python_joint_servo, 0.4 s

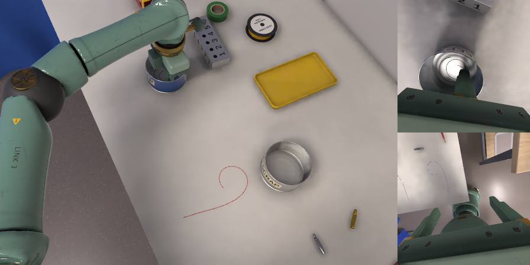R joints 141 26 -89 109 -93 116 -134, 406 -68 270, 0 0 -100, 0 -100 0, 110. L joints 92 71 -78 63 120 -106 24, 520 599 22, 0 0 -100, -3 -100 0, 0. Torso joints 191. Base. Camera 304 157 732, 26 35 -90, 87 -49 6
right.servo_j([2.459, 0.449, -1.559, 1.896, -1.629, 2.028, -2.343])
right.gripper.move(0.110)
left.servo_j([1.611, 1.247, -1.363, 1.108, 2.100, -1.857, 0.410])
left.gripper.move(0.000)
torso.move(0.191)
base.move(0.000, 0.000, 0.000)

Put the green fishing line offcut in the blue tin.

left.servo_j([1.602, 1.248, -1.363, 1.107, 2.094, -1.843, 0.402])
